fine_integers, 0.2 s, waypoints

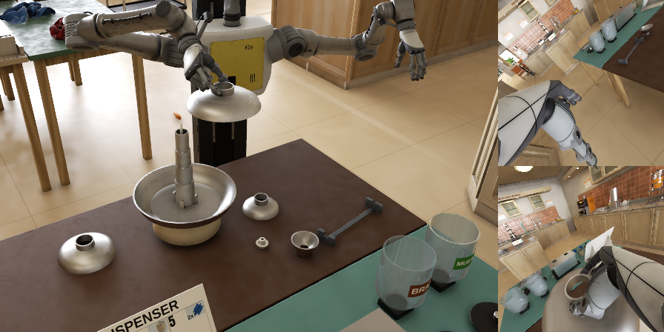R 633 -223 442, 51 60 -61, 76 -65 1, 33, tips 13 17 134, 17 84 135, 7 49 67, -11 47 60. L 386 576 293, 0 0 -100, -100 0 0, 104, tips 9 10 133, 25 -112 135, 7 -113 135, -11 -113 131. Base. Camera 1854 -613 1022, -78 30 -55, 35 94 2
63280,-22339,44172,-22986,-10710,-11277,3340,1303,1662,13382,1722,8356,13530,699,4888,6743,-1095,4694,6027,38578,57575,29254,22192,-22198,13,10370,877,987,13310,2492,-11248,13484,653,-11252,13532,-1133,-11319,13130,0,0,0

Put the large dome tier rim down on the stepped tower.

64090,-27608,45605,-23002,-10763,-11337,1845,1400,4555,12691,2011,5474,12803,705,4806,6805,-1094,4702,6029,38583,57590,29249,22206,-22207,1,10370,877,987,13310,2493,-11248,13484,654,-11252,13532,-1133,-11319,13130,-8,4,0
